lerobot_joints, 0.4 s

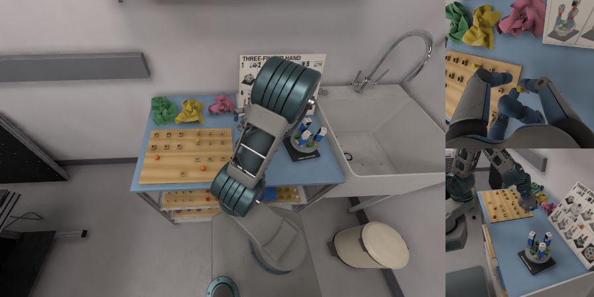R joints -44 82 19 123 -38 28 107, 553 55 106, 38 39 -84, -45 -72 -53, 0, tips 0 -33 158, 14 0 159, 0 -24 98, -14 0 160. Torso joints 588. Base. Head -2 57. Camera 10 161 728, 55 -2 -83, -3 -100 0
{"j1.pos": -43.6, "j2.pos": 82.4, "j3.pos": 18.9, "j4.pos": 123.1, "j5.pos": -37.9, "j6.pos": 28.4, "j7.pos": 106.6, "grip.pos": 0, "thumb_x.pos": 0.0, "thumb_y.pos": -32.7, "thumb_z.pos": 157.6, "index_x.pos": 13.5, "index_y.pos": 0.0, "index_z.pos": 159.4, "middle_x.pos": 0.0, "middle_y.pos": -23.6, "middle_z.pos": 98.4, "ring_x.pos": -14.0, "ring_y.pos": 0.0, "ring_z.pos": 159.8, "t1.pos": 588.5, "forward.pos": 0.0, "left.pos": 0.0, "turn_left.pos": 0.0, "pan.pos": -1.9, "tilt.pos": 56.6}

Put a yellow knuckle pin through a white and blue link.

{"j1.pos": -48.4, "j2.pos": 72.9, "j3.pos": 14.8, "j4.pos": 115.0, "j5.pos": -5.2, "j6.pos": 39.4, "j7.pos": 105.1, "grip.pos": 0, "thumb_x.pos": 0.0, "thumb_y.pos": -32.3, "thumb_z.pos": 157.9, "index_x.pos": 1.2, "index_y.pos": 0.0, "index_z.pos": 153.3, "middle_x.pos": 0.0, "middle_y.pos": -23.4, "middle_z.pos": 99.0, "ring_x.pos": -2.2, "ring_y.pos": 0.0, "ring_z.pos": 154.0, "t1.pos": 588.5, "forward.pos": 0.1, "left.pos": 0.0, "turn_left.pos": 0.0, "pan.pos": -2.0, "tilt.pos": 56.5}
